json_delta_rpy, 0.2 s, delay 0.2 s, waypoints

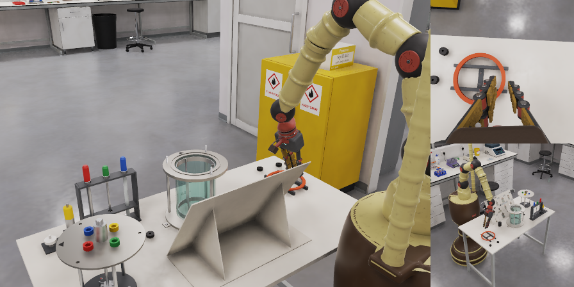R 544 -104 101, 3 -37 -93, -100 -9 1, 25. Base. Camera -375 920 810, 74 -53 -41, -58 -82 1

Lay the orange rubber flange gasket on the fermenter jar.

{"arm": {"position": {"x": -0.3, "y": -11.0, "z": -22.2}, "rotation": {"roll": -1.0, "pitch": 0.1, "yaw": -0.4}}, "base": {"forward": 0.3, "left": 0.5, "turn_left": 0.0}}
